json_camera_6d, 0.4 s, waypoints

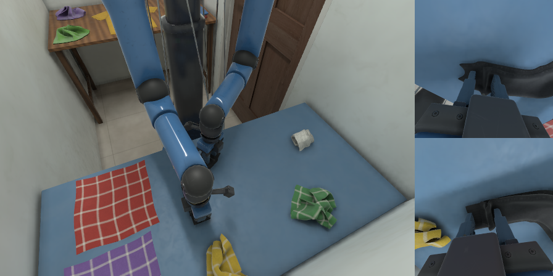R -29 237 659, -3 60 80, -33 -76 56, 40. L 8 70 790, -2 60 80, -62 62 -48, 33. Base. Camera 1444, 2 -61 -79
{"right": {"position": [-0.029, 0.237, 0.659], "rotation": [-0.944, 0.248, -0.220, -0.330, -0.757, 0.564], "gripper": 0.040}, "left": {"position": [0.008, 0.070, 0.790], "rotation": [0.781, 0.510, -0.360, -0.624, 0.616, -0.482], "gripper": 0.033}, "base": [0.000, 0.000, 0.000]}

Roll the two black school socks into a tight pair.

{"right": {"position": [-0.037, 0.217, 0.633], "rotation": [-0.956, 0.244, -0.162, -0.293, -0.769, 0.569], "gripper": 0.040}, "left": {"position": [0.013, 0.065, 0.782], "rotation": [0.764, 0.523, -0.377, -0.645, 0.599, -0.475], "gripper": 0.044}, "base": [0.000, 0.000, 0.000]}
